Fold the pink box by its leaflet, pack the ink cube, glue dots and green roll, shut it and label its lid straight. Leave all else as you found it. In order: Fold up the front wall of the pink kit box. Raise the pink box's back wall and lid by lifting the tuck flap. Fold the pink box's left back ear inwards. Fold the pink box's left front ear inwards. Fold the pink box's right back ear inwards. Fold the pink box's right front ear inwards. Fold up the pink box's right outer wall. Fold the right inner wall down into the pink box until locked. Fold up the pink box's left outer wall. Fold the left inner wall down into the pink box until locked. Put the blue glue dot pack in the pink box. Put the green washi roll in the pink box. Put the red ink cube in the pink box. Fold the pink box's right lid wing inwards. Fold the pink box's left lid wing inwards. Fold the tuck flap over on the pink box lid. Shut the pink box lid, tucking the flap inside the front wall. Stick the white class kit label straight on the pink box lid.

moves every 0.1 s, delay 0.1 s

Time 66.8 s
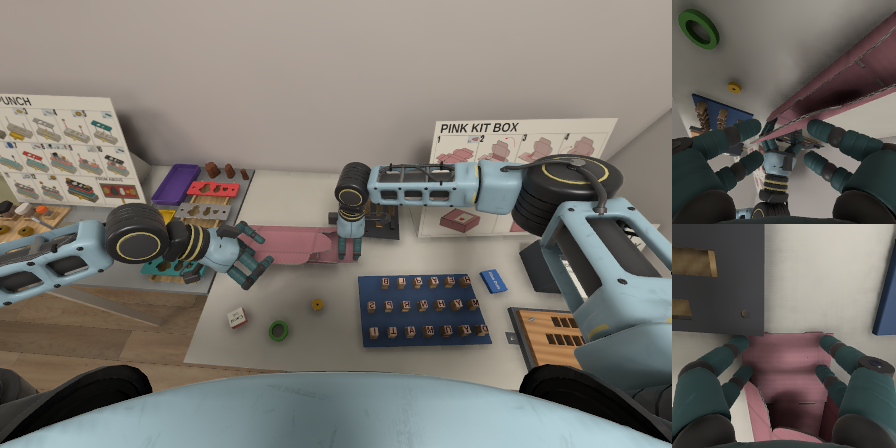C556 R511638331499600500497500400073t519456631i519545630m481544631r481456630e580561305 L464613307558579521451513586040t519528612i519472613m481472612r481528613e376553248 E500556

Rt500500501 L501486518500499501500t499519517i500481518m500481518r500519518
L502472536501498501500t499522520m500481518
Rr500501501 L503462553501497500500t499513515i500487512r500513512e507502536
Rt500501500 L503461561500496498500t500505505i500494505m500494505r500506505e510502540
Rt500502500i500496501m500497501r500504501 L502466566499494495500t501499499i500497502r500503502
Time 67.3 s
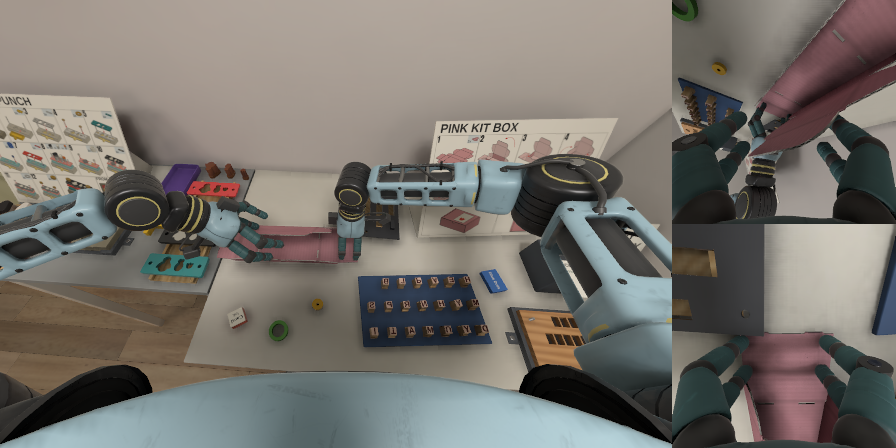C556 R511638331500600500497500400073t519456632i519544631m481544631r481455630e580561305 L465604319557579523449512585080t518550633i519453630m481453630r481547630e377554254 E500556

Rt500504500i500494501m500495501r500506501 L501473567497492493500
Rt500503499m500495500r500506499 L497482566496491492500
Ri500496500m500496500r500505499 L491490562496492492500
Rt500502499m500497500r500504499 L473496548497493493500
Ri500497500 L454500533498495495500
